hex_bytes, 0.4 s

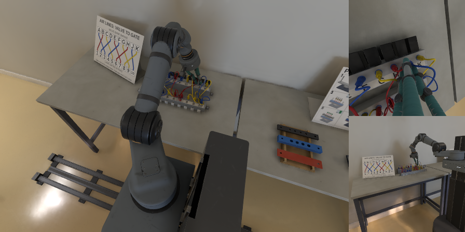R 144 705 750, 38 92 5, 90 -39 18, 17. Base. Camera 797, 0 82 58, 100 0 0

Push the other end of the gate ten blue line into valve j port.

7FB8647FEB488187FABF0800800800
